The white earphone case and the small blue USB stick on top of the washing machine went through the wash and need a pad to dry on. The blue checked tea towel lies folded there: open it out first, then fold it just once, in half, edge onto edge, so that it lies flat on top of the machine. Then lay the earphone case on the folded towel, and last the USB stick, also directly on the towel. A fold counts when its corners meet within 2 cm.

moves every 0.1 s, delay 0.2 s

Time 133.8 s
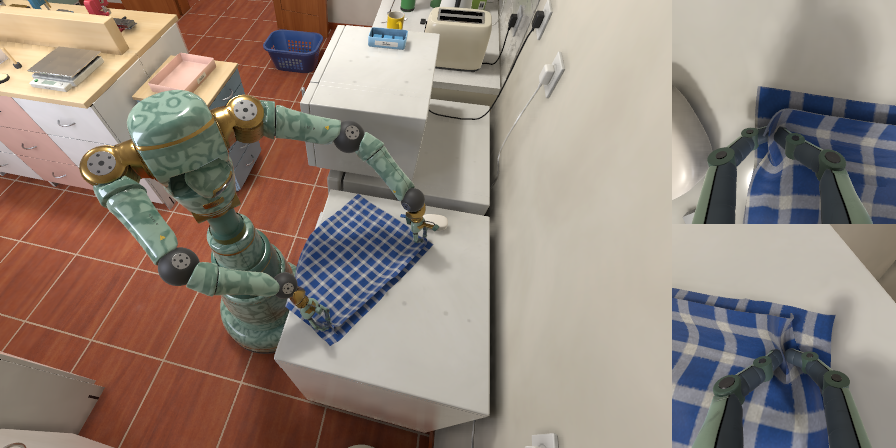C555 R487724328561570463447500415000t500494596i500505597e405663343 L560724394527593477436500423000t500497593i500490595e503652436

Le500503501
hold
hold
hold
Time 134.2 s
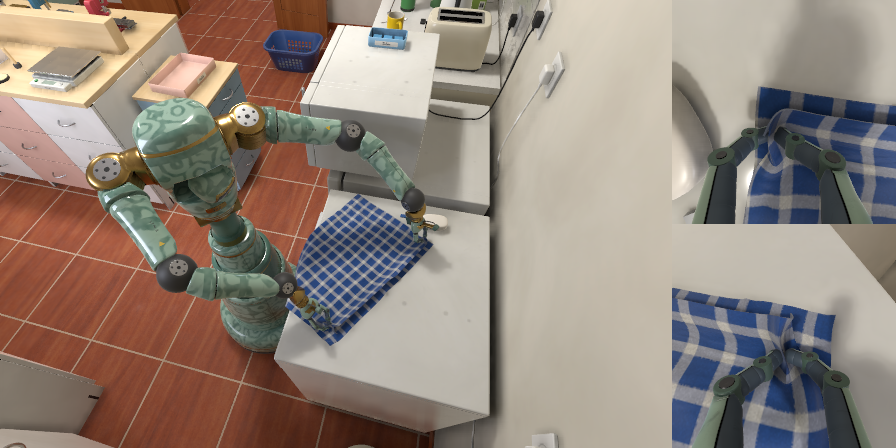C555 R487724329561570463447501415000t500494596i500505597e404665341 L560724394527593477436500423000t500497593i500490595e504654438

hold
R497496499 L497496502
R496491500 L496491503501501501500
R494484501499501499500 L496483504
R493478501498501498500 L495477503502501502500
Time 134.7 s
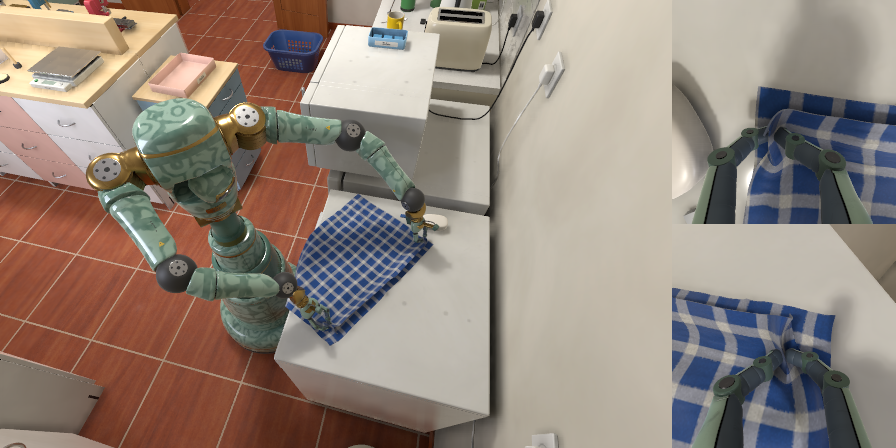C555 R487724329561570463447501415000t500494596i500505597e404665340 L560724394527593477436500423000t500497593i500490595e504653439

R493475500 L495474501502501502500
R495475498 L497474499502501501500
R498482495 L500481497
R500492494 L502492496
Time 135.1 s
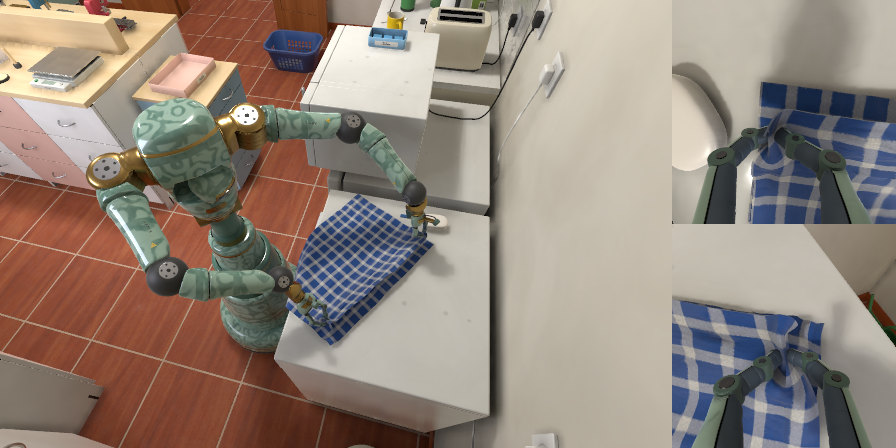C555 R485716329562569461447500415000t500494596i500505597e401661337 L558716394524595479435500424000t500497593i500490595e504649442

R501506493 L504505494500500500500
R502516492 L504516494
R503520493 L504519495
R502519495 L504518497
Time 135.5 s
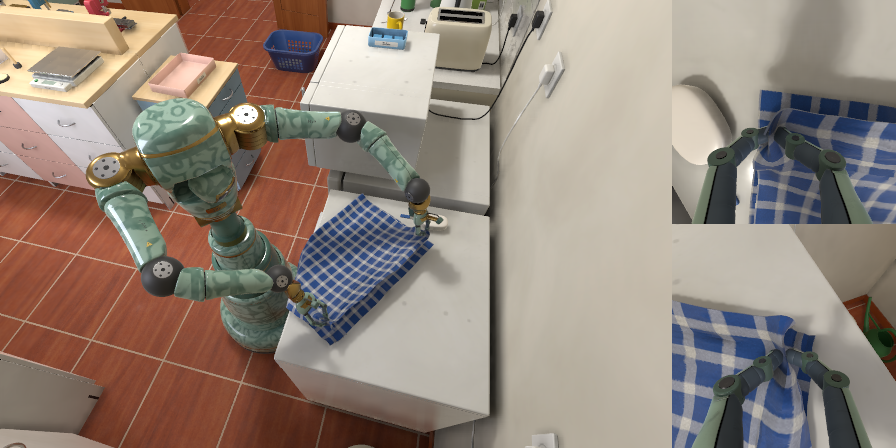C555 R486713327562569461447500415000t500494596i500505597e401659336 L559713392524595480434500425000t500497593i500490595e504649440

R502515498 L504514499
R502512499 L504511501
R502510500 L503509503
R501508501 L502507503
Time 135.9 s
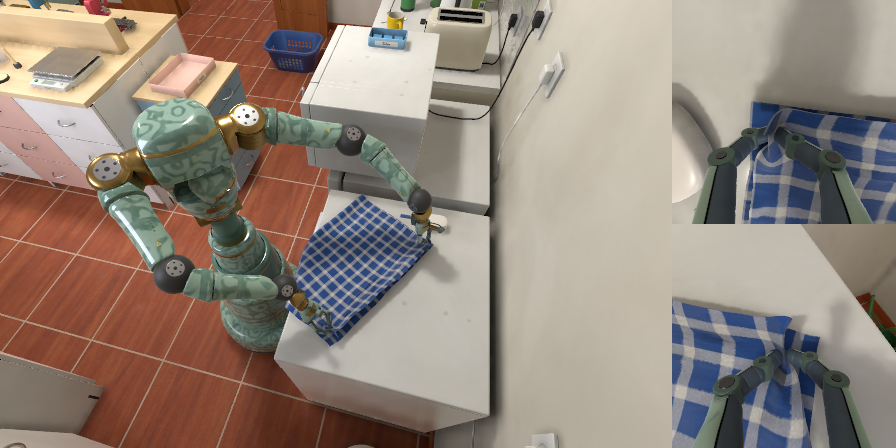C555 R488721325561569461447500415000t500494596i500505597e404664340 L562721390523595479434500425000t500497593i500490595e504654433

R500505501 L502505503
R499504500 L501503502
hold
R498501500
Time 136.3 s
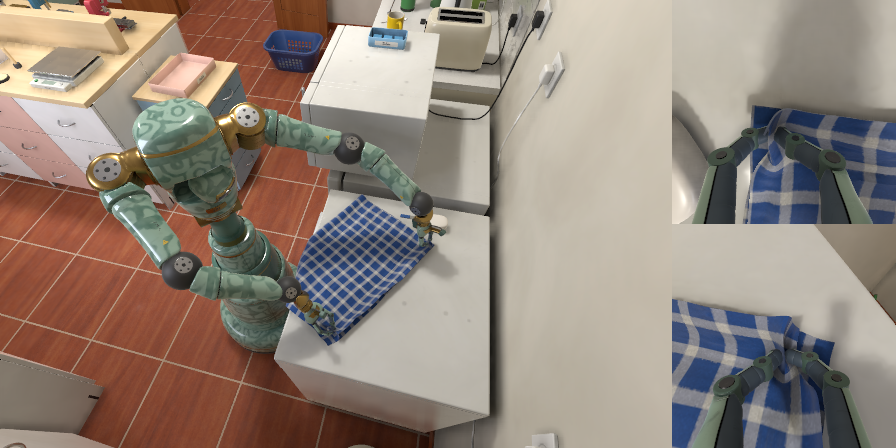C555 R490724325562569461447500415000t500494596i500505597e406666343 L563724390523595479434500425000t500497593i500490595e503657429

hold
hold
R498499501 L498498501
hold
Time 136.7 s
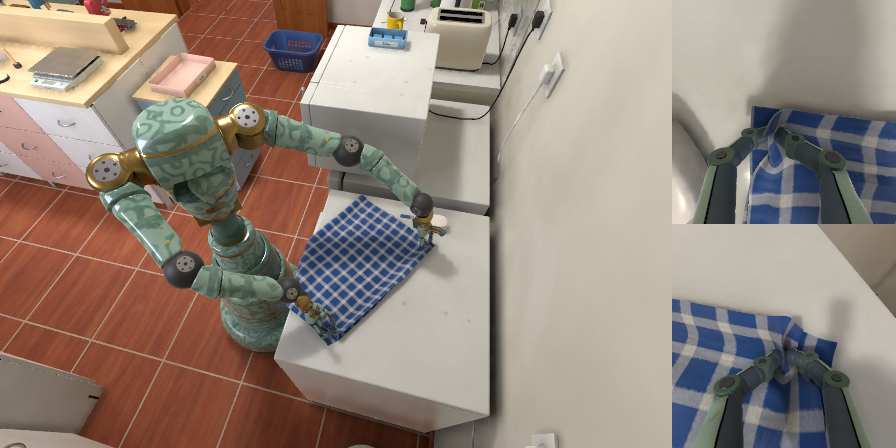C555 R490725325562569461447500415000t500495596i500505597e407667344 L564725390523595479434500425000t500497593i500490595e503658428

R498499500 L498499501
hold
hold
R498499501 L498498501
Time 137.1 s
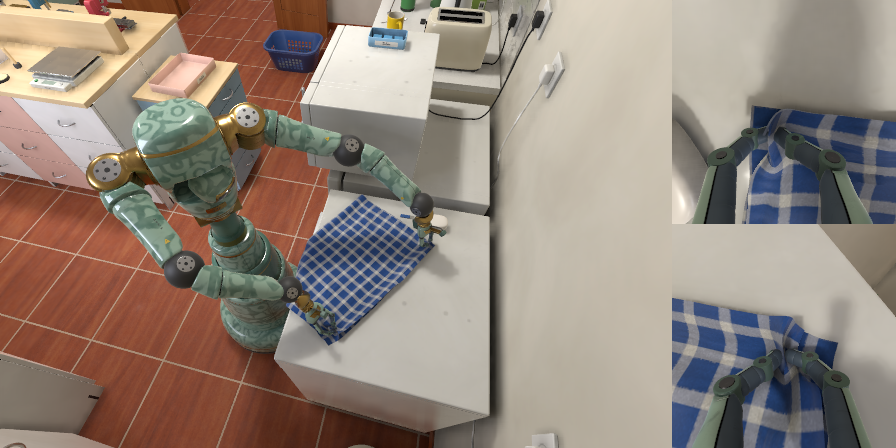C555 R490725325561569461447500415000t500495596i500505597e407666344 L563724390523595480434500425000t500497593i500490595e503658428

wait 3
Rt500536464i500461443 Lt500474471i500538455
Rt500528479i500464464 Lt500482484i500533471
Rt500509495i500480487 Lt500502498i500513493
Rt500484501i500507500 Lt500526503i500487501
Rt500471500i500529500 L497499501t500529503i500482502
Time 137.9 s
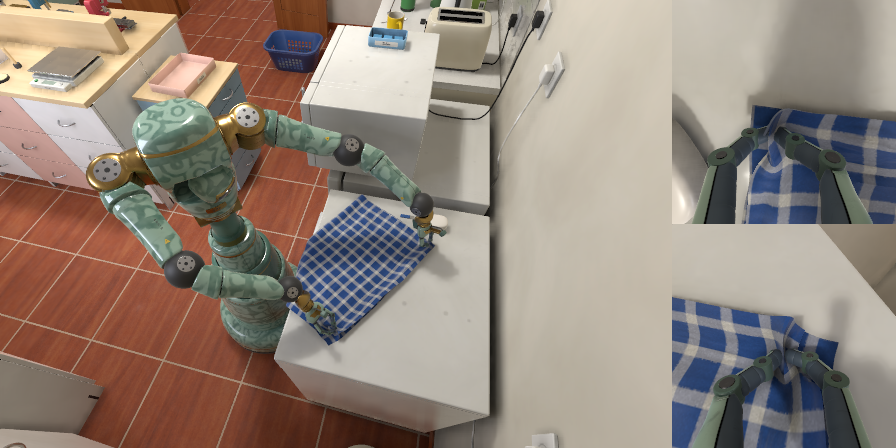C555 R490724326561569461447500415000t500495596i500505597e407666344 L563724390524595480434500425000t500498593i500491595e503658428

Rt500468499i500536499 Lt500528502i500478502
Rt500482499i500525500 L497498500t500511500i500489501
Rt500496500i500509499 Lt500501500i500497500
Rt500503501 Li500501500
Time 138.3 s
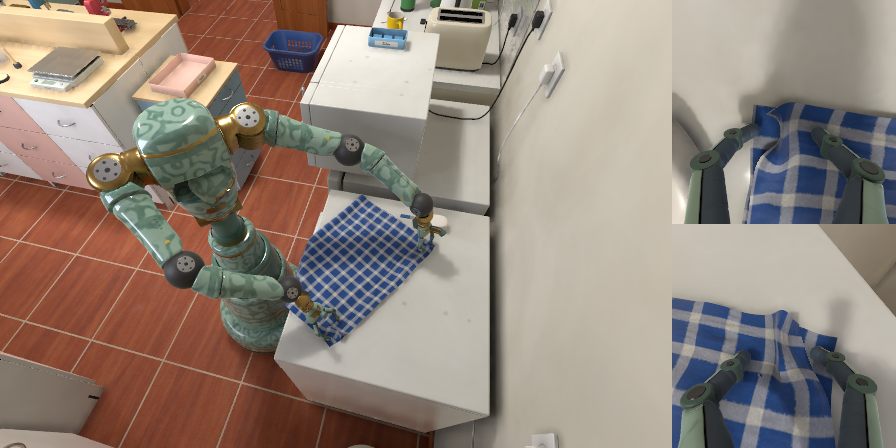C555 R490725325561569461447500415052t500466596i500530597e407666344 L564724390524595480434500425043t500528596i500475597e503658428

R497499499t500503500i500498500 L498499502t500497500
R496500498 L499500503i500501500
L499499503
R497499499 L499498503
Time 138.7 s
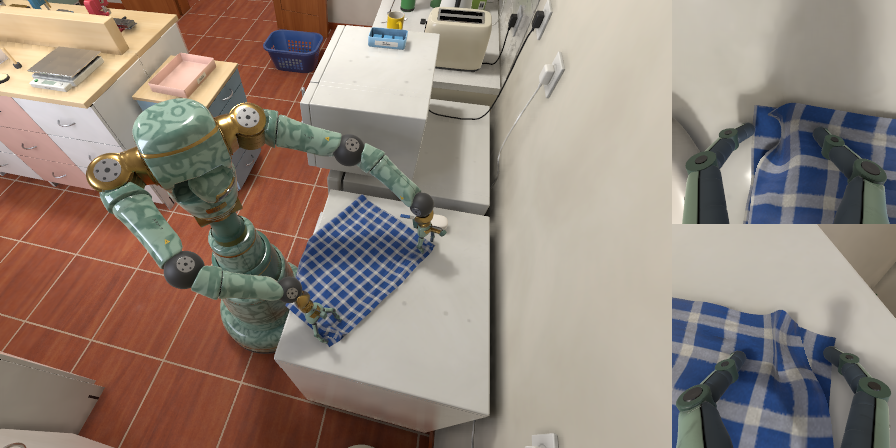C555 R490725325561569461447500415055t500467597i500533597e407666344 L564725390524595480434500425041t500526596i500474597e503658428

R496499499 L499498504
R496499499500500499500 L499498503
R496499499 L499497503
R496499499 L499497502
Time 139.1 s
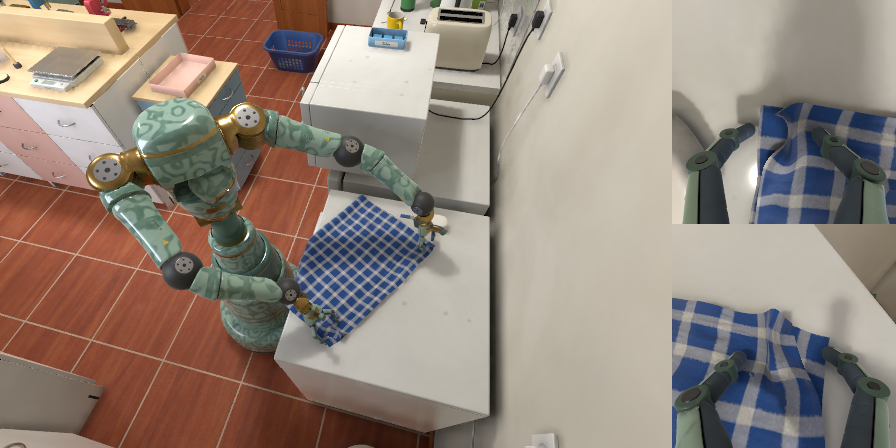C555 R489725324561569461447500415054t500467596i500532597e406666343 L565725391524595480434500425040t500526596i500474597e503658428

R496499499 L499497503
R496498498 L499498503
L499498503
R497499499 L499498502
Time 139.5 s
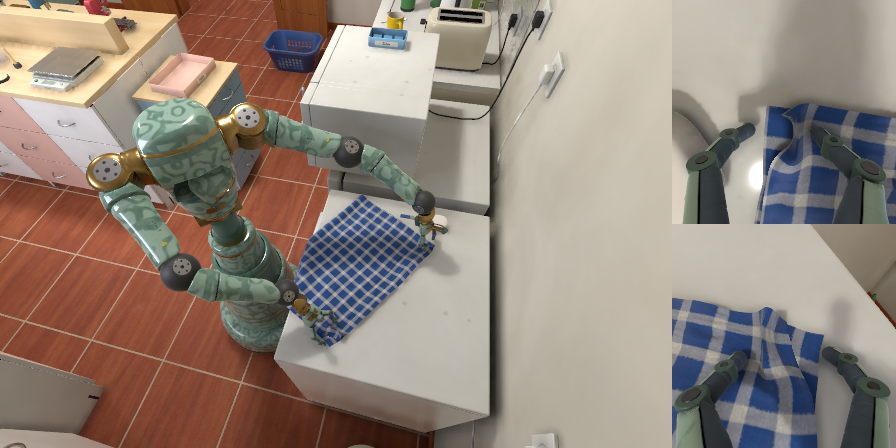C555 R488725323562568461447500415054t500467596i500532597e405667342 L565724392524595480434500425040t500526596i500474597e502658427

R496499499 L499498503
R496499498
R496499498 L498498502
R496499499
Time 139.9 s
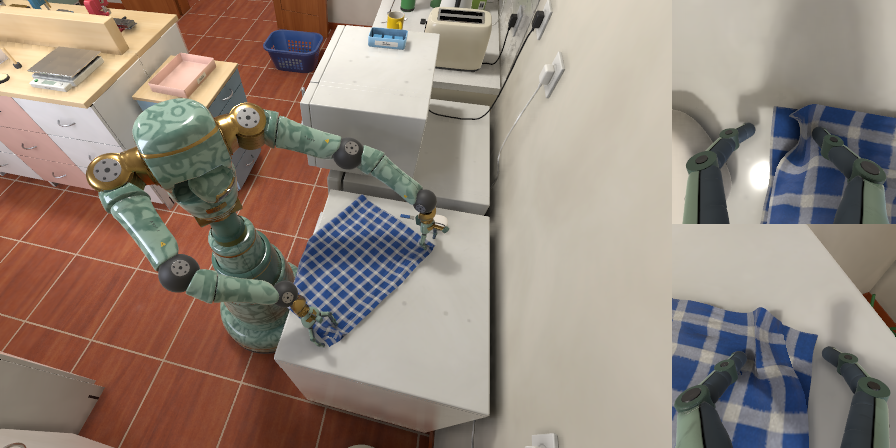C555 R487725322562568461447500415054t500467596i500532597e404666342 L566724393524595480434500425040t500526596i500474597e502659426

R496499499
hold
hold
hold
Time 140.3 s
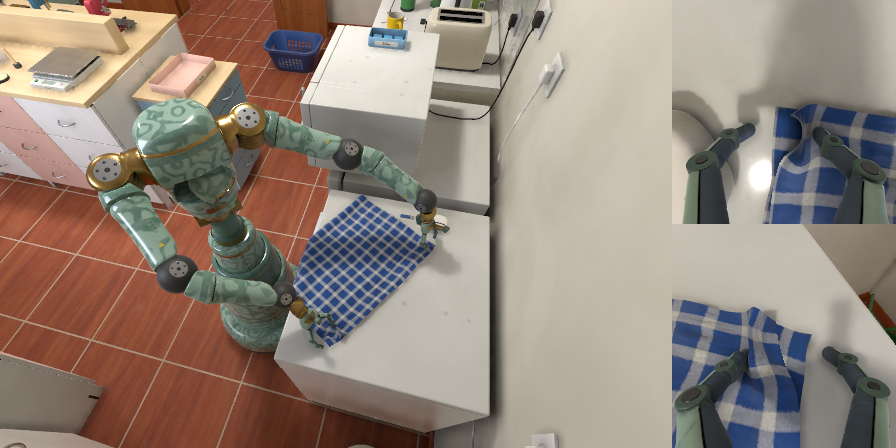C555 R487725321562568461447500415054t500467596i500532597e403666341 L566724393524595480434500425040t500526596i500474597e502659426

hold
hold
L496497500
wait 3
R498495501 L496494500
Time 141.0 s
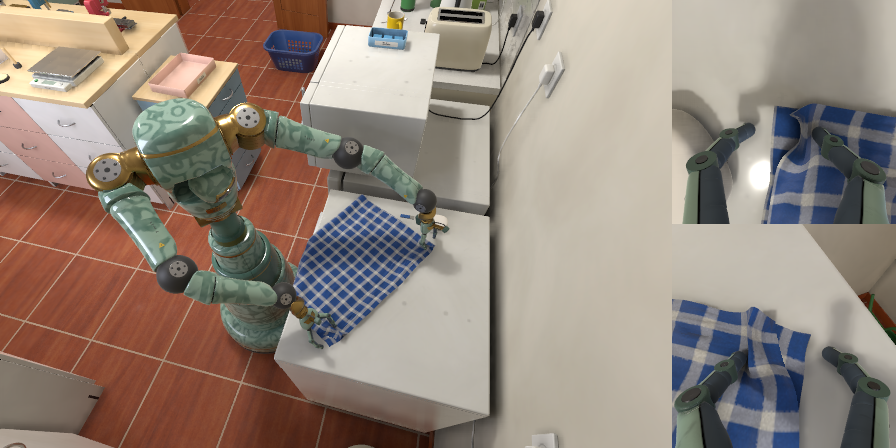C555 R487725321562568461447500415054t500467596i500532597e403666341 L566724393524595480434500425040t500526596i500474597e502659427

R498490501 L496490500
R499485501500500501500 L494487499
R501483501501500502500 L492486497
R503486499503500505500 L490488495500501500500
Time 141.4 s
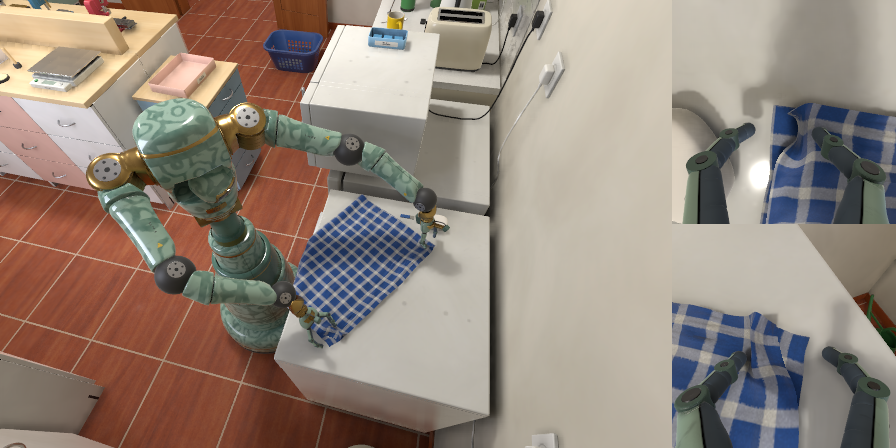C555 R487722322562569461447500415054t500467596i500532597e403665340 L566722393524595480434500425040t500526596i500474597e503657428

R505490499504500506500t500503500i500495500 L487491494t500495500i500505500
R505493499503500506500 L488494494500501500500
R503494499503500504500t500503500 L490495496t500499500i500502500
R500496499502500502500t500502500 L494497498t500489497i500517495
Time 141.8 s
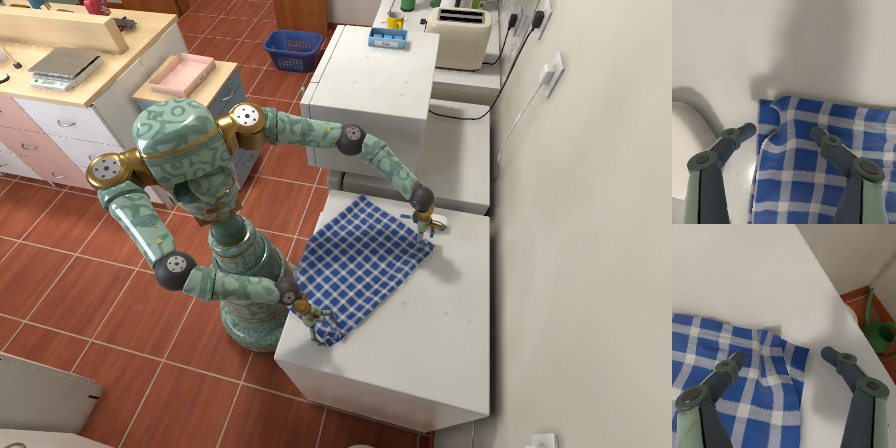C555 R489718321557574464446500416051t500469596i500530597e405660340 L562718390523595480433500425036t500523596i500476597e504653433

Rt500502500 Lt500499500i500502499
Rt500507500i500486498 L497498500t500489498i500515496
Rt500503500i500495500 Lt500498502i500502502
Rt500505500i500495500
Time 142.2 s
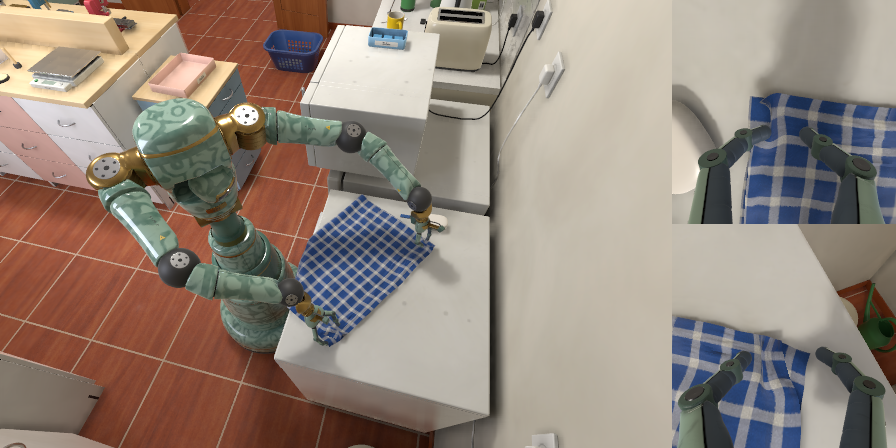C555 R490717321554577466447500415045t500472596i500527597e408659341 L561718389523595479433500426021t500517595i500485595e504652435

Rt500505500i500496501 Lt500498501i500501502
Lt500495500i500503501
Rt500505500i500495500 Lt500495500i500505500
Rt500505500i500495500 Lt500495500i500505500
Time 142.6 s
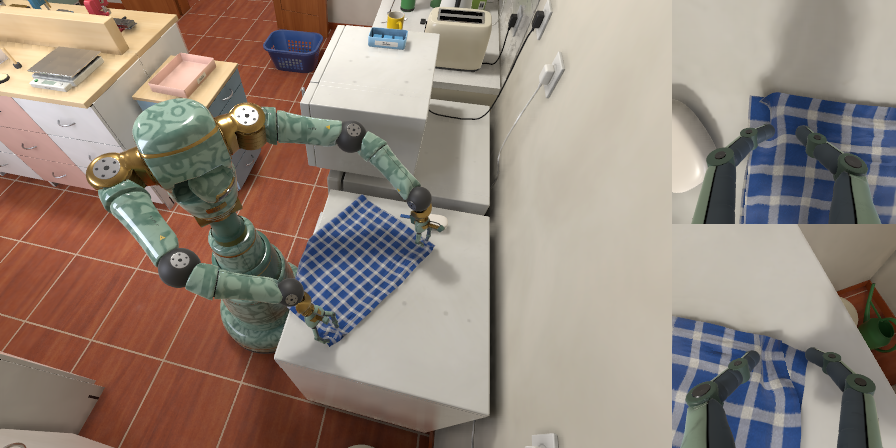C555 R490717321554577466447500415030t500478596i500519597e408659341 L560717389523595479433500426013t500513596i500489597e504652435

Rt500505500i500495500 Lt500495500i500506500
Rt500505500i500495500 Lt500495500i500505500
Rt500504500i500495500 Lt500495500i500505500
Rt500505500i500495500 Lt500495498i500508497
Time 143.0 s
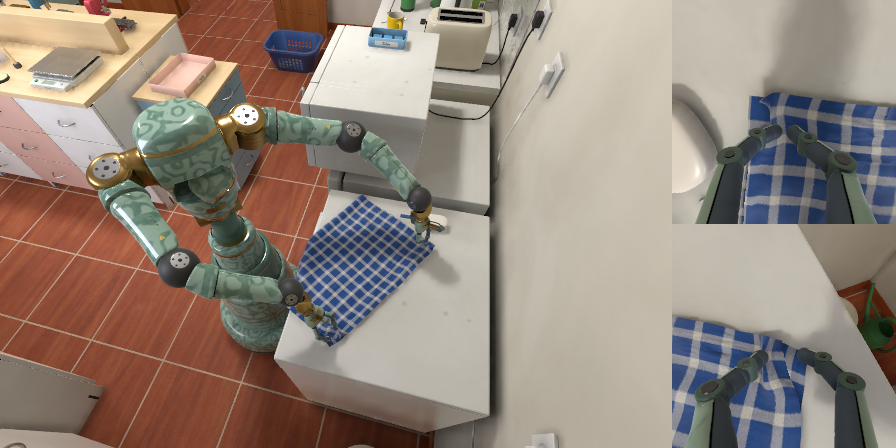C555 R490717321554577466447500415019t500484596i500514597e408659341 L560717389523595479433500426001t500506596i500495597e504652435

Rt500504500i500495500 Lt500483489i500525482
Rt500504500i500495500 Lt500478485i500530474
Rt500505500i500495500 Lt500486492i500521486
Ri500494500 Lt500496498i500509496
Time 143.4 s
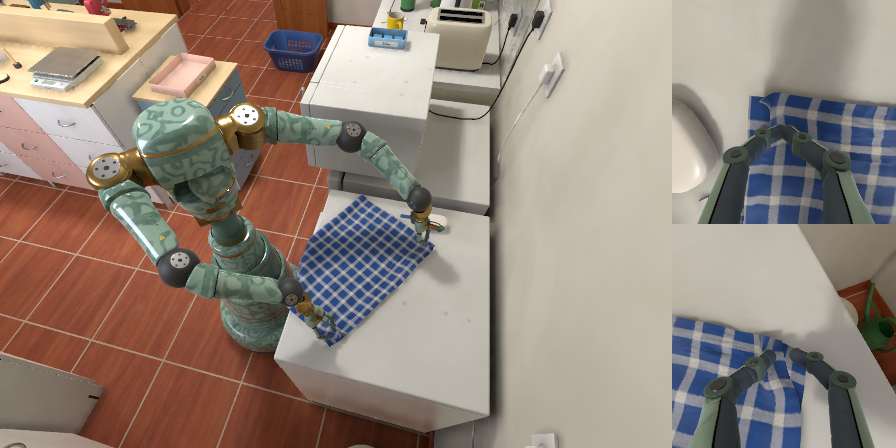C555 R490717321554577466447500415008t500489596i500508597e408659341 L560717389523595479433500426000t500503596i500497597e504652435

Rt500505500 Lt500499499i500506497
Rt500505500
Ri500497499
Rt500514492i500478486 Lt500497498i500506497
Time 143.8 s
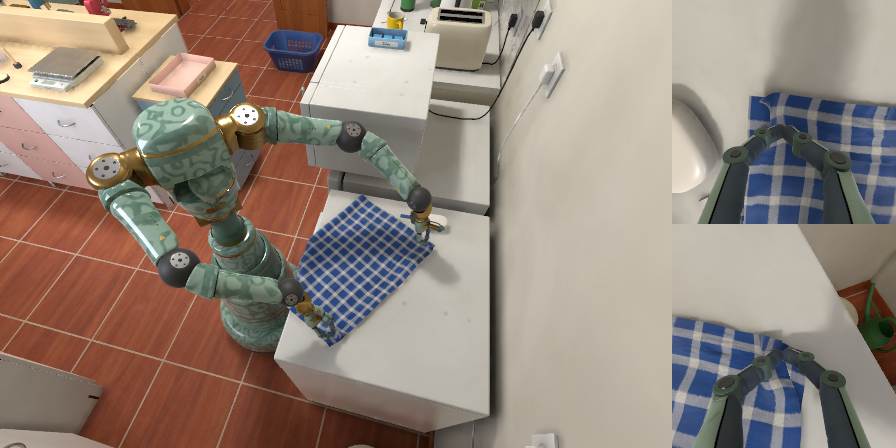C555 R490717321554577466447500415000t500494596i500503597e408659341 L560717389523595479433500426000t500504596i500497597e504652435

Rt500518487i500472478
Rt500510494i500482489
Rt500502499i500493497
Rt500501499 Li500505497
hold
Ri500493496
hold
Rt500503498
Ri500494497
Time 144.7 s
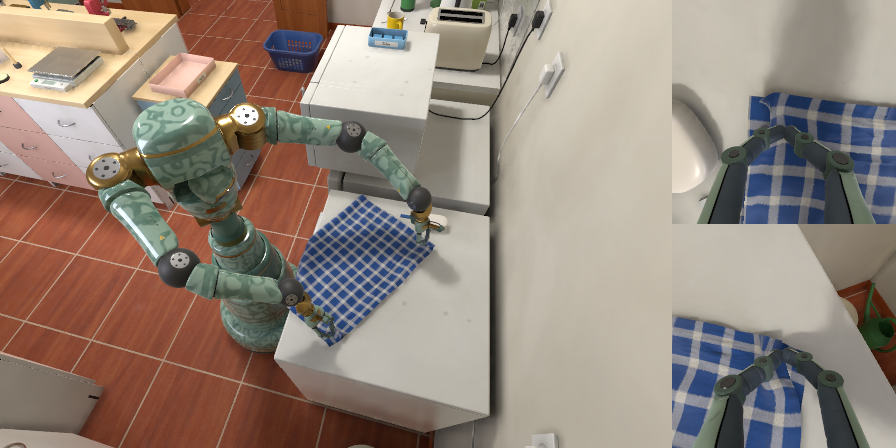C555 R490717321554577466447500415000t500495596i500502597e408659341 L560717389523595479433500426000t500504595i500497596e504652435

hold
Lt500498499
Ri500495497
hold
hold
Lt500497498
L499499500
Rt500503499
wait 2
R498500502 L498501501
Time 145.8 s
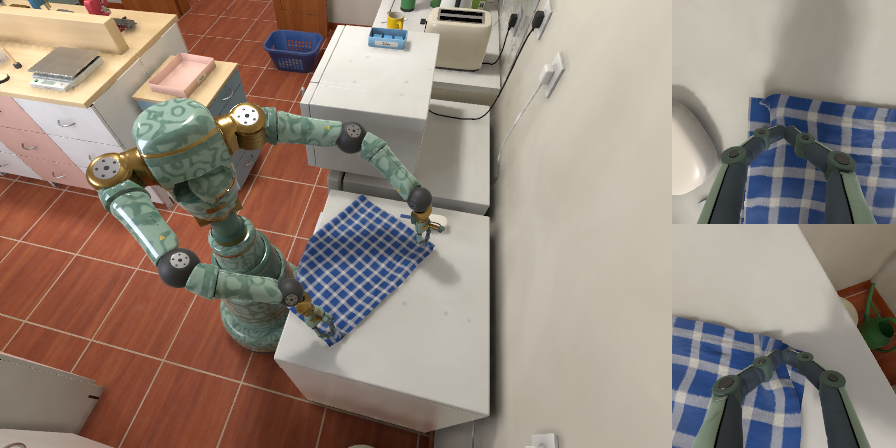C555 R490717321554577466447500415000t500495596i500502596e408659341 L561718389523595479433500426000t500505595i500497596e504652435

R498502502 L499503501t500498499
R498504502 L499507501
R498505502t500502498 L499510501
R498506502 L498510501
R498507502 L499509502i500504498
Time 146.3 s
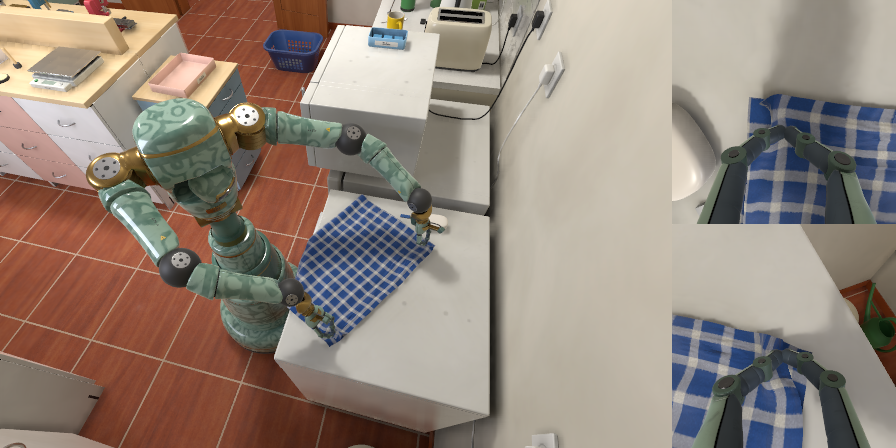C555 R490718321554577466447500415000t500495596i500502596e408660342 L561720389523595479433500426000t500505595i500497596e504653433

R498507502 L501506504
R498507502t500503499 L502503505t500484490i500523483
R498507502 L503501506t500473476i500533460
R498507501 L503500507t500470467i500534445
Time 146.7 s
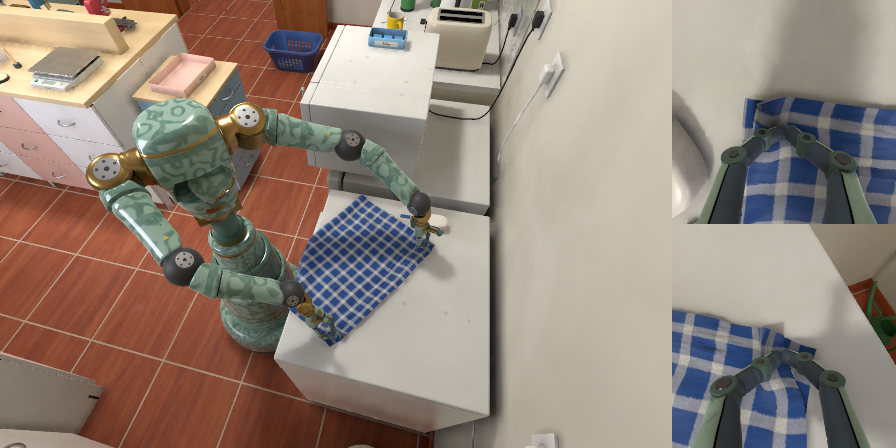C555 R490721321554577466447500415000t500494595i500502596e409662343 L562724390523595479433500426000t500505595i500497596e503656431

R498505500 L502499506t500471469i500534446
R498503501i500494498 L500498504t500474474i500535446
Rt500517490i500476482 L499498502t500474474
R497499501t500527477i500466458
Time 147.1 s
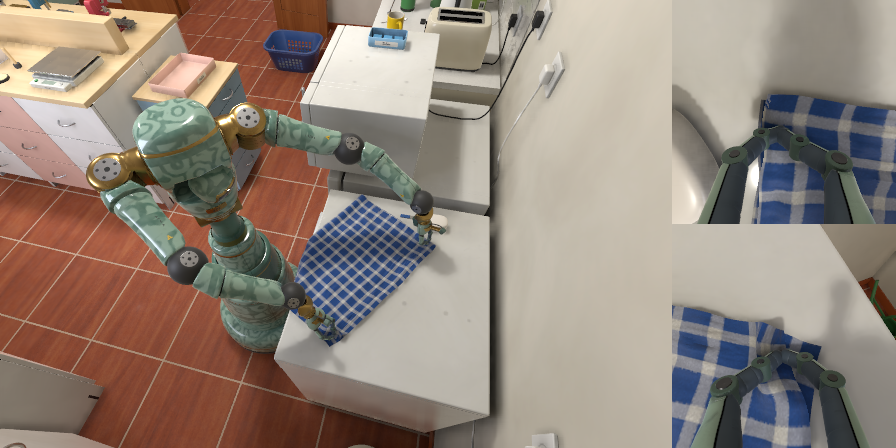C555 R490724321554577466447500415000t500494595i500502596e410664345 L564725392523595479433500426000t500500592i500498596e503658430

Rt500531467i500466443
Rt500529469 Lt500473474i500536446
Rt500526473i500465443
hold
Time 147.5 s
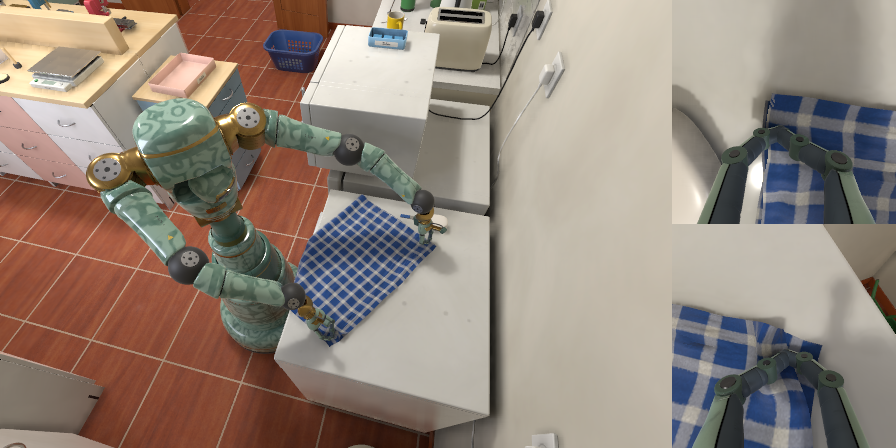C555 R490725321554577466447500415000t500500592i500502596e410664345 L564725393523595479433500426000t500500592i500498596e503658429

Ri500464444 Lt500474473
R498499501 L497499501t500474473i500536445
R498500501
L497499500
L497499500
hold
L497499501
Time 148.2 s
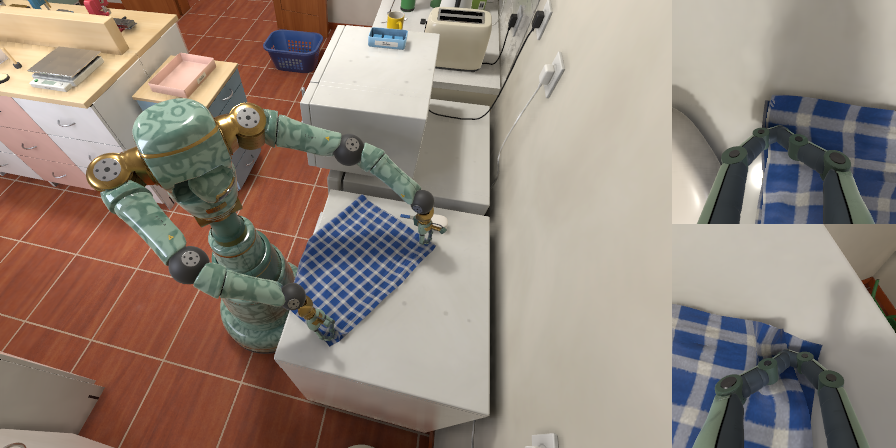C555 R490725321554577466447500415000t500500592i500502596e410664345 L564725392523595479433500426000t500499592i500497596e503658429

R498500501
R497500501
R496499500 L498500501
R495499498
R493500496 L497499500
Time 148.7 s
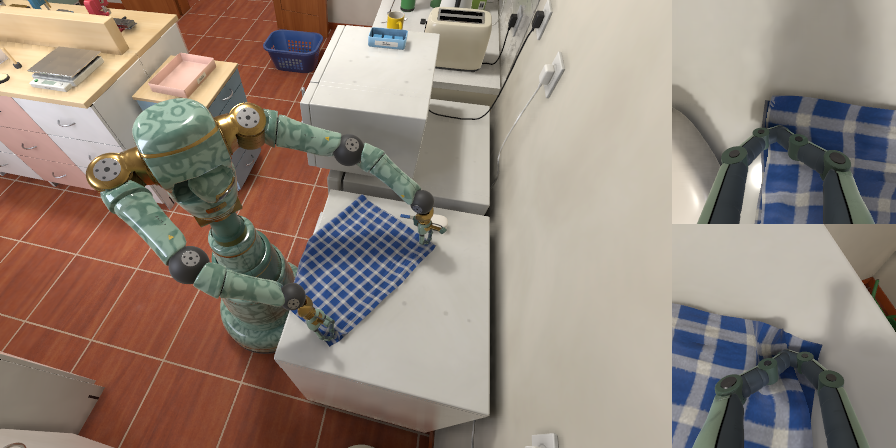C555 R490725321554577466447500415000t500500592i500502596e410665346 L564725393523595479433500426000t500499592i500497596e503658429

R492500495
R491499494
R491500494
R491500494t500527473
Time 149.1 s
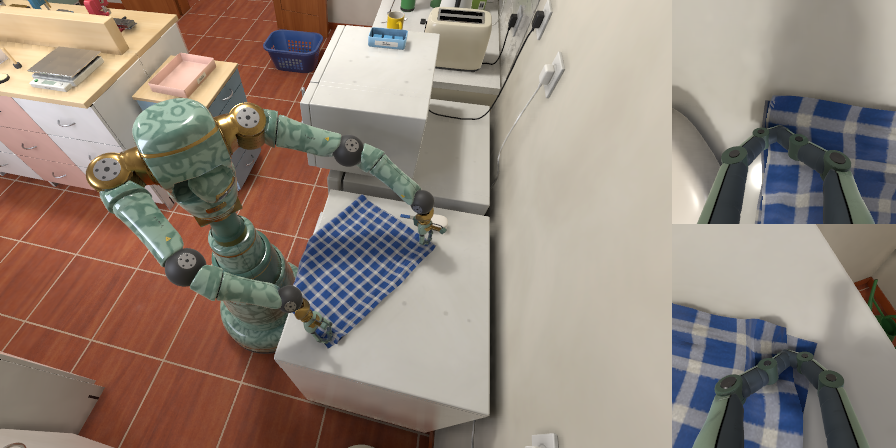C555 R488725320554577466447500415000t500500592i500502596e408664344 L564725393523595479433500426000t500499592i500497596e503659428

R492500495
R493500496
R494500497
Rt500527473
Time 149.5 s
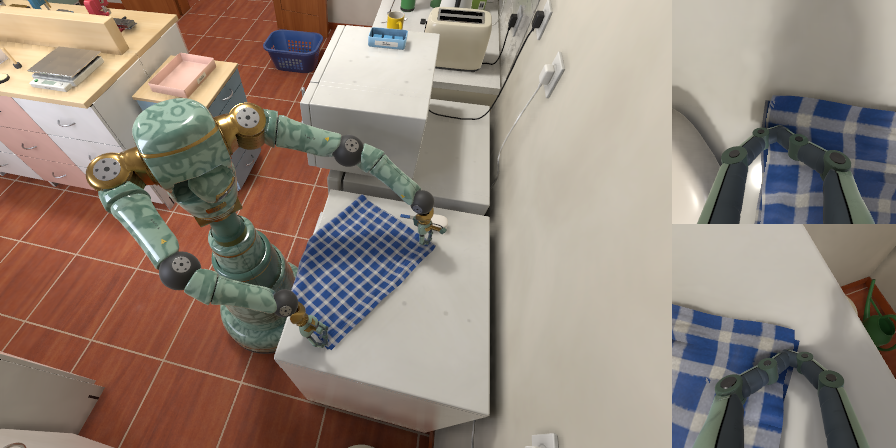C555 R485725317555576466447500415000t500500592i500502596e406664342 L564725392523595479433500426000t500499592i500497596e503659428

hold
hold
R498497501 L498497501
R497494501 L497495501
R496488501 L494489498499501499500
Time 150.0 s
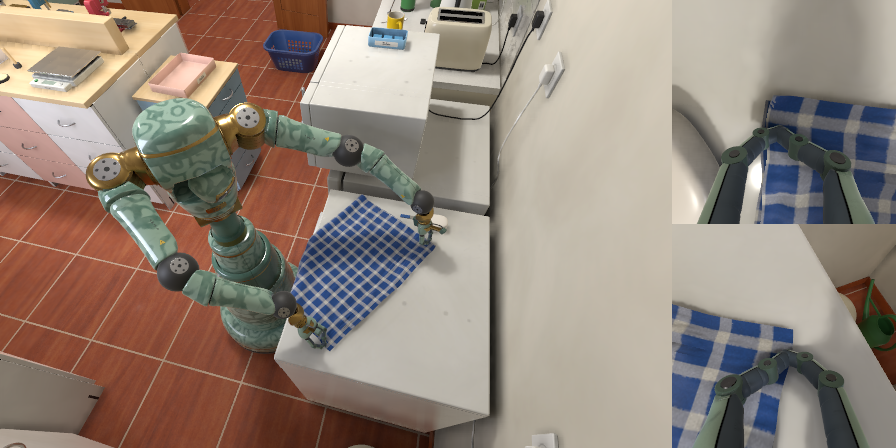C555 R484725316555577466447500415000t500500592i500502596e405664341 L564725392523595479433500426000t500499592i500497596e503659428

R493481500 L489483494498501498500
R487475500 L481479487497502497500
R483471499 L473478480495502495500
R479471498500499500500t500525475i500465449 L466482474494503494500
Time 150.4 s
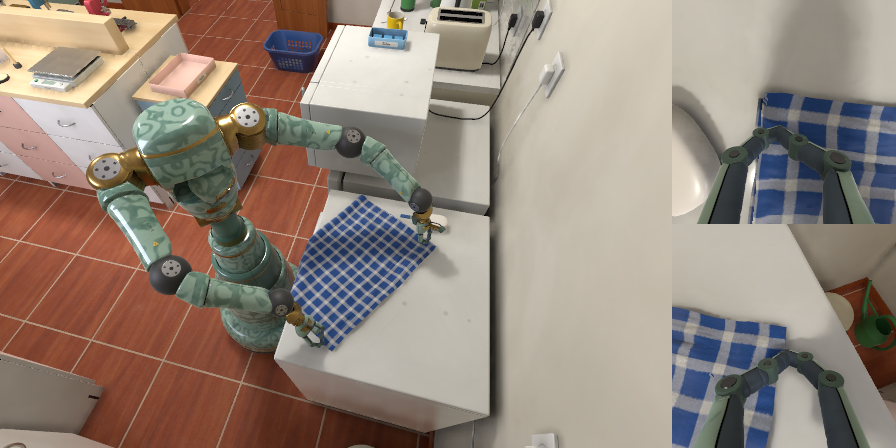C555 R483720316554577466447500415000t500500592i500502596e403661338 L562721390525594477432500426000t500499592i500497596e504655433

R477473498t500520483i500467462 L461487470493504494500t500476475i500536450
R476477498500499500500t500515489i500472475 L458493467493504494500t500480483i500534463
R476479498500498500500t500508495i500480486 L457498466493504493500t500486489i500529475
R475481498t500500499i500491495 L457501465493504493500t500492494i500520486
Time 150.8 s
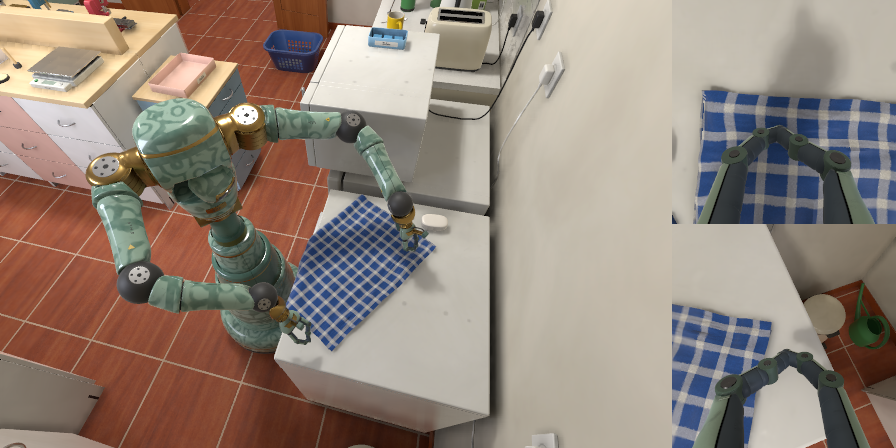C555 R474708315555577466447500415000t500500592i500502596e393653330 L548714379531589468429499430000t500499592i500497596e504649442

R475481499500498500500t500496501i500496499 L456502465493504494500t500500499i500510495
R476481499t500497500 L456502466493504494500t500504501i500504499
R477482498500499500500 L458502467493504494500i500504499
R479484499500499500500i500496498 L462504470494503494500t500501500
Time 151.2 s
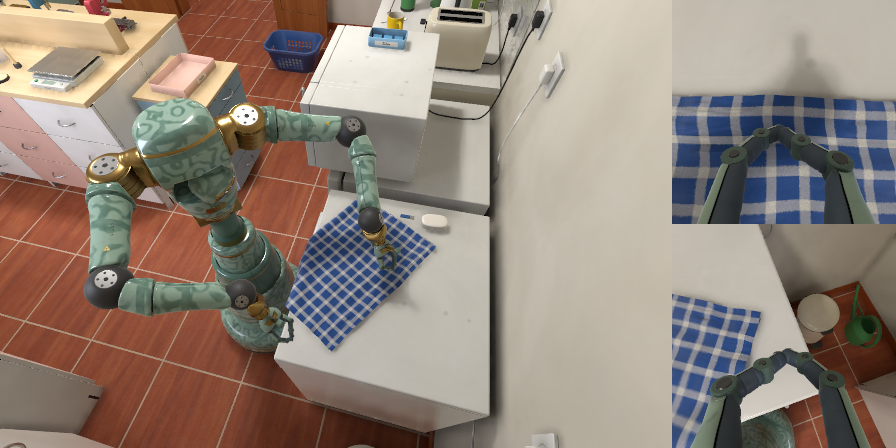C555 R465700314556577468450500413000t500496593i500503597e382647325 L530715364537582457425500434000t500502593i500497597e504651439

R482487499500499500500 L466507473495503495500e497512476
R487490499500499500500 L474511479496502497500
R491494500 L481513485497501498500
R495496501t500494502i500503502 L488515492498500498500
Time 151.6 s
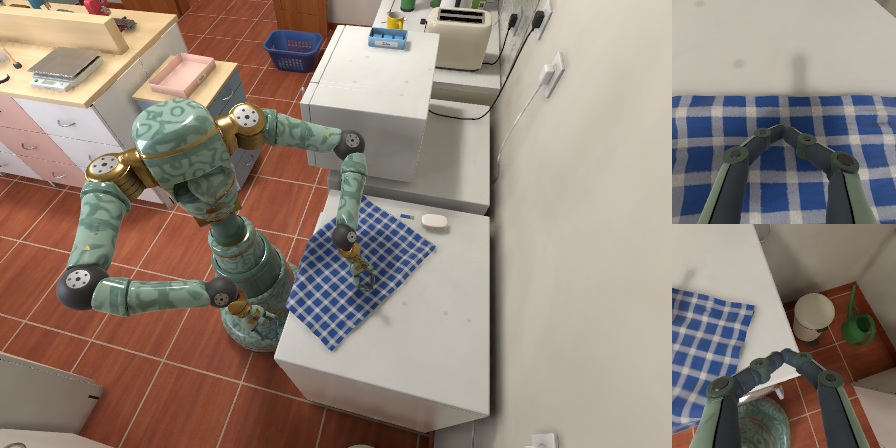C555 R457694313556577468451500413000t500495593i500502597e373643323 L515717351541576448421500438000t500504593i500497597e503656431

Re501496500 L492514495t500505501i500498501
L495510497
Ri500501500 L497506499t500505501
Rt500499501i500499499 L498503500t500503501i500500501
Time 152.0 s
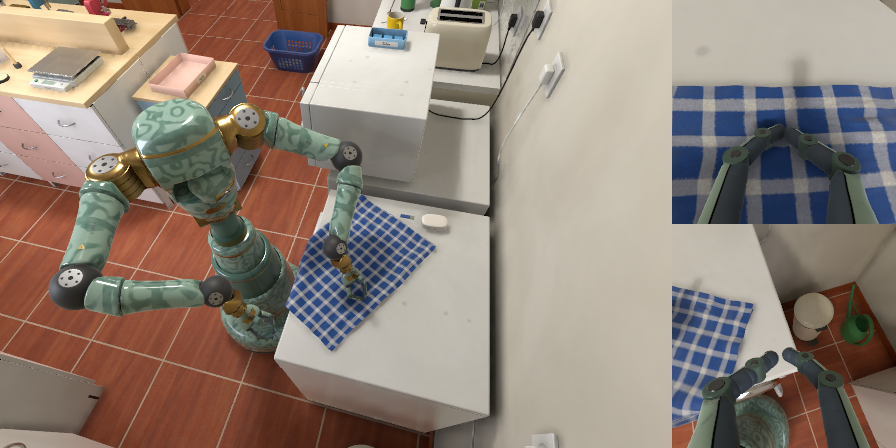C555 R455693313556577468451500413003t500490595i500504599e371641323 L511724347542574447421500438000t500507594i500496597e501661425

Rt500496500i500497498 Lt500502501i500501500
Rt500511494i500476483 Lt500501501i500503499
Rt500525482i500465460 Lt500497499i500514493
Rt500530472i500468446 Lt500482489i500531472
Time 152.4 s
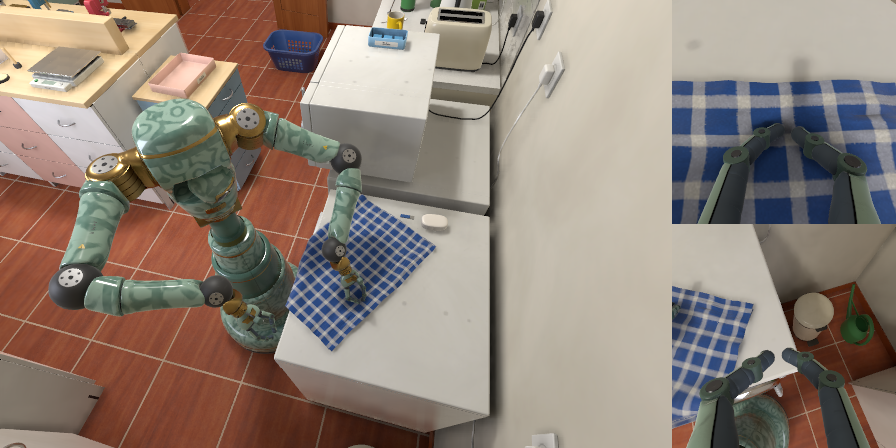C555 R455693313556577469451500413004t500487595i500502597e371641323 L510725347542573447421500438004t500511595i500496598e501662424

Rt500525481i500472462 Lt500472476i500534450
R499500500t500519487i500478477 L500499501t500471472i500531447
R500500500t500512493i500486488 Lt500471473i500530449
Rt500504497i500495496 Lt500475480i500528464
